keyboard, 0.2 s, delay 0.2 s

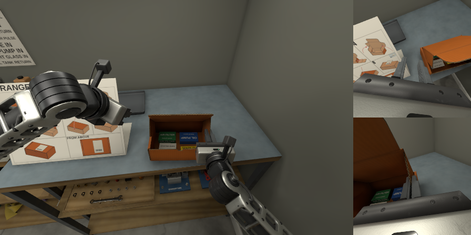R 116 393 361, -1 14 99, 100 1 1, 2. L -166 273 343, 10 70 70, 88 27 -39, 30. Base. Head 0 41. Camera 1362, 0 66 75, 100 0 0

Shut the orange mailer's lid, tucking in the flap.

R> x2 L> d19 r13 w13 k3 e6 j5 z5
